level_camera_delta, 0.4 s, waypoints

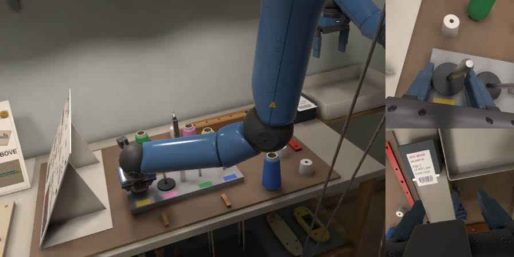R 443 422 1178, 0 100 0, 95 0 30, 94. L -225 626 781, -19 78 59, 95 0 31, 54. Base. Camera 694, -5 51 86, 99 10 0

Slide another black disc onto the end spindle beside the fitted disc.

R500500500 L500519500500500500514 B500500500
